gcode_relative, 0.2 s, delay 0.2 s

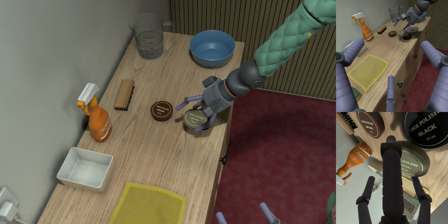R 574 -334 883, 71 11 -70, -69 -12 -72, 90. L 436 38 1033, 44 -89 -14, -84 -46 28, 102. Camera 497 331 1754, 13 -61 -78, -99 -14 -6

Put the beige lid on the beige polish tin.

T1 G91 G1 X-6.3 Y-24.3 Z-2.1 A0.3 B-1.9 C-1.5 S65.0
T2 G91 G1 X0.1 Y-0.5 Z0.0
